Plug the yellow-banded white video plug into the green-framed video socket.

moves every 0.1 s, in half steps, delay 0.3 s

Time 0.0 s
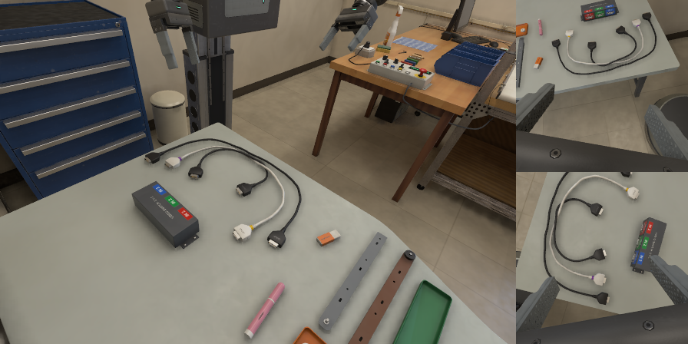C541 R462562414528592472477478405110e391464443 L563558464448568448454528584110e620523557

hold
R498508494501504497500
R493520488505512492500
R489534478509522486500
R487544471512528480500
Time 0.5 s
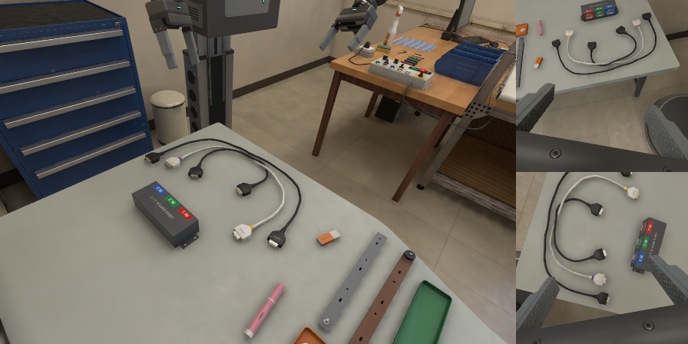C541 R462562414529592472477478405110e391464443 L563558464448568448454528584110e620523557

R485550467512530480500
R484550465511532479500
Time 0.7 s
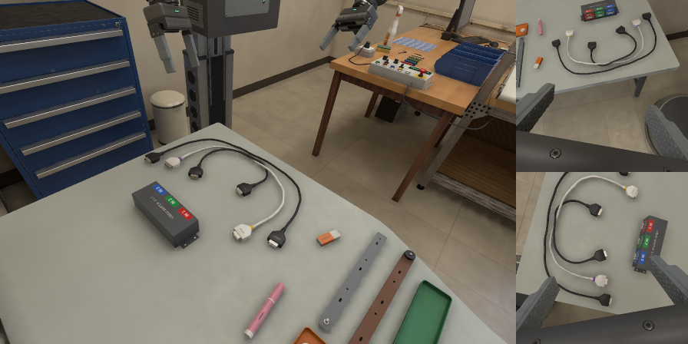C541 R461565413530591472472481406110e389466442 L563558464448568448454528584110e620523557

R485550467511534479500
R485550467513532478500
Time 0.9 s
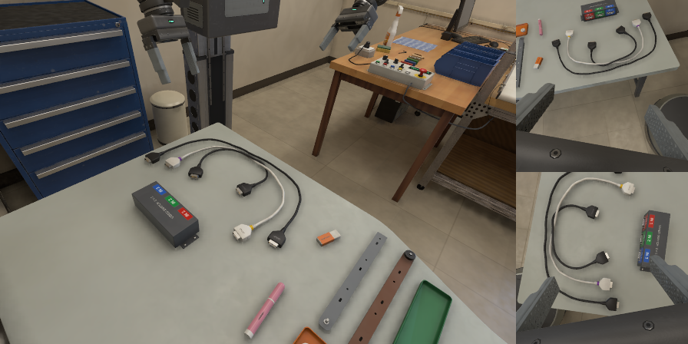C541 R460570409534590473461488409110e385473440 L563558464448568448454528584110e620523557

R487550466514532480500
R490552463513532478500
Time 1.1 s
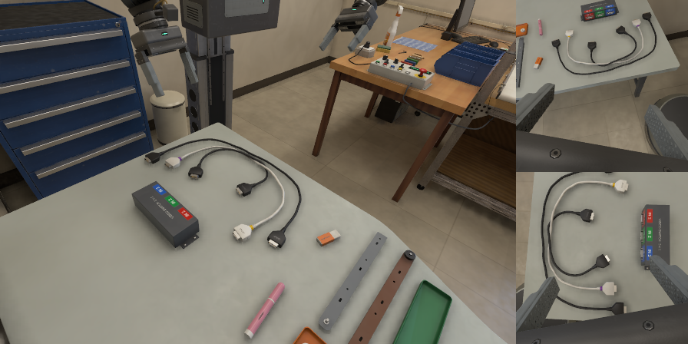C541 R458575406538588473449495414110e380481438 L563558464448568448454528584110e620523557

R494550462511532479500
R497548460511532479500
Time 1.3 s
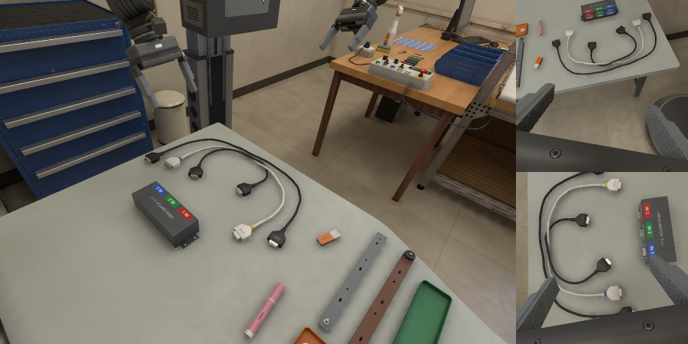C541 R457580402541587472440503420110e376488437 L563558464448568448454528584110e620523557

R504546460512532480500
R510546460512532480500
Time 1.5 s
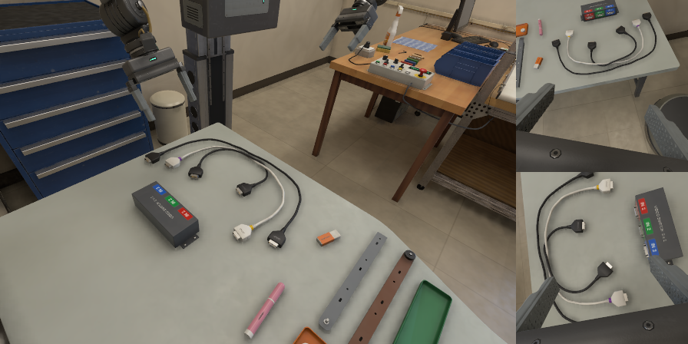C541 R456586398545585472432512428110e373495436 L563558464448568448454528584110e620523557

R516544457511532479500
R522540457511532479500
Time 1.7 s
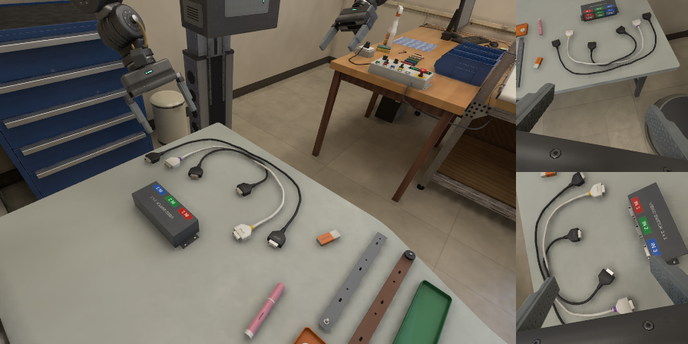C541 R456591394548583470425520437110e372500435 L563558464448568448454528584110e620523557

R528536457513532478500
R535534458513532478500
